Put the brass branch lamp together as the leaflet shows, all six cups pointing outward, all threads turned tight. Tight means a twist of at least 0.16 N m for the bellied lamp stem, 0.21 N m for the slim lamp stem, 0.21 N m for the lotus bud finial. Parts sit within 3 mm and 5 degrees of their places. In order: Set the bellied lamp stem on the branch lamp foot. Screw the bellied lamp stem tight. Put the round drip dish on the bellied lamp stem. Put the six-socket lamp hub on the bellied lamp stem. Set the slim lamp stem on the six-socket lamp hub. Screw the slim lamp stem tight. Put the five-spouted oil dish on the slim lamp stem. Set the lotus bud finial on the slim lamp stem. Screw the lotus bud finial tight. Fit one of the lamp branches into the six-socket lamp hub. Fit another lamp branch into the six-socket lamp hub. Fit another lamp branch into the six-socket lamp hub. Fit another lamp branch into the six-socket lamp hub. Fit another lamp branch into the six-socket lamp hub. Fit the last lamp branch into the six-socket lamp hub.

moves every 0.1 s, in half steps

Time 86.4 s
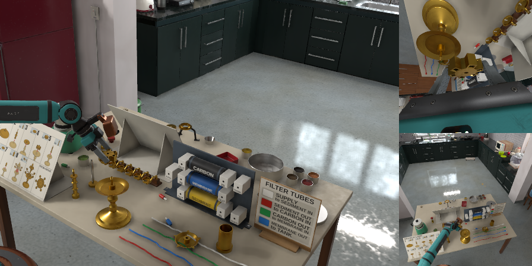C528 R420732628560580500500500600074

R538516387500552498500
R528516407500550498500
R520516429498546498500
R512522455498534498500
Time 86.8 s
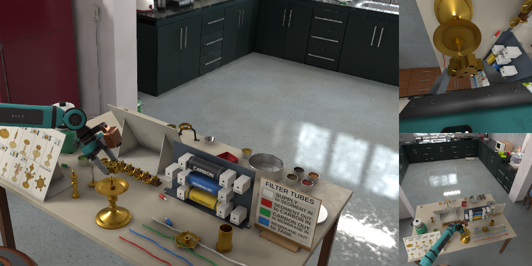C528 R424735614558580484527499596074

R507526478498520500500
R502520491
R499510498
hold
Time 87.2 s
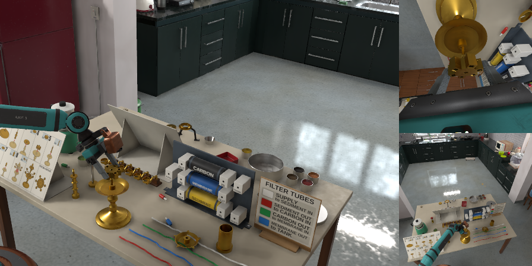C528 R425739612557580481532500595074

hold
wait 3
R496498501
hold
hold
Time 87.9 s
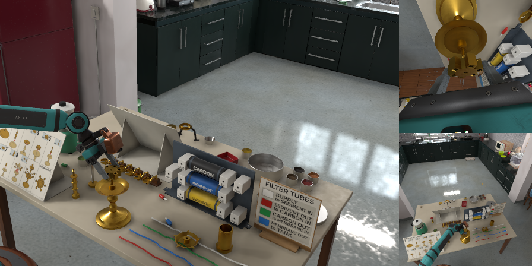C528 R425739612557580481532500595074

hold
R496502499
R497510499
R497516499
R498522501
